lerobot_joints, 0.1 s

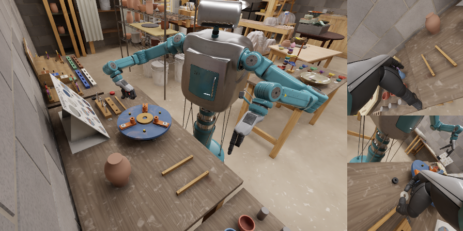R joints 50 55 -38 82 101 -94 -87, 449 -340 81, 0 0 -100, -24 97 0, 10, tips 18 28 107, 18 63 108, 6 44 68. L joints 36 75 -15 120 64 -77 34, 474 388 212, 0 0 -100, -100 -1 0, 72, tips 15 12 123, 16 -106 124, 6 -44 74. Torso joints 288. Base. Camera 1003 504 706, -61 -51 -61, -66 75 3
{"right_j1.pos": 50.4, "right_j2.pos": 55.3, "right_j3.pos": -38.2, "right_j4.pos": 82.3, "right_j5.pos": 100.8, "right_j6.pos": -94.4, "right_j7.pos": -86.7, "right_grip.pos": 11, "right_thumb_x.pos": 17.6, "right_thumb_y.pos": 28.0, "right_thumb_z.pos": 107.2, "right_index_x.pos": 18.1, "right_index_y.pos": 62.7, "right_index_z.pos": 108.2, "right_middle_x.pos": 6.4, "right_middle_y.pos": 43.8, "right_middle_z.pos": 67.8, "left_j1.pos": 36.1, "left_j2.pos": 75.0, "left_j3.pos": -15.4, "left_j4.pos": 119.9, "left_j5.pos": 64.3, "left_j6.pos": -77.4, "left_j7.pos": 34.3, "left_grip.pos": 75, "left_thumb_x.pos": 15.3, "left_thumb_y.pos": 12.0, "left_thumb_z.pos": 123.0, "left_index_x.pos": 15.8, "left_index_y.pos": -105.8, "left_index_z.pos": 123.7, "left_middle_x.pos": 5.7, "left_middle_y.pos": -43.9, "left_middle_z.pos": 74.0, "t1.pos": 287.8, "forward.pos": 0.0, "left.pos": 0.0, "turn_left.pos": 0.0}

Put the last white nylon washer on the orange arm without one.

{"right_j1.pos": 53.9, "right_j2.pos": 51.1, "right_j3.pos": -39.9, "right_j4.pos": 87.8, "right_j5.pos": 100.5, "right_j6.pos": -98.4, "right_j7.pos": -83.4, "right_grip.pos": 7, "right_thumb_x.pos": 17.4, "right_thumb_y.pos": 29.7, "right_thumb_z.pos": 105.8, "right_index_x.pos": 18.9, "right_index_y.pos": 58.5, "right_index_z.pos": 106.7, "right_middle_x.pos": 6.4, "right_middle_y.pos": 43.8, "right_middle_z.pos": 67.5, "left_j1.pos": 36.0, "left_j2.pos": 74.9, "left_j3.pos": -15.3, "left_j4.pos": 119.8, "left_j5.pos": 64.3, "left_j6.pos": -77.3, "left_j7.pos": 34.2, "left_grip.pos": 75, "left_thumb_x.pos": 15.6, "left_thumb_y.pos": 11.5, "left_thumb_z.pos": 123.5, "left_index_x.pos": 15.8, "left_index_y.pos": -105.0, "left_index_z.pos": 124.0, "left_middle_x.pos": 6.0, "left_middle_y.pos": -43.8, "left_middle_z.pos": 74.5, "t1.pos": 287.8, "forward.pos": 0.2, "left.pos": 0.2, "turn_left.pos": 0.0}
